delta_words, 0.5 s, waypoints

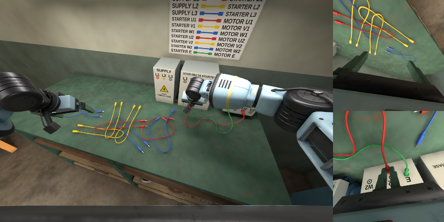R 150 452 494, 13 87 47, -96 -1 28, 10. L -380 339 319, -10 86 49, -98 0 -21, 110. Base. Head 0 46. Camera 1347, 0 72 70, 100 0 0

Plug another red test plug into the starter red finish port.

R right 2 down 1 away 10 tipaway 0 close 10 L right 0 B500500500
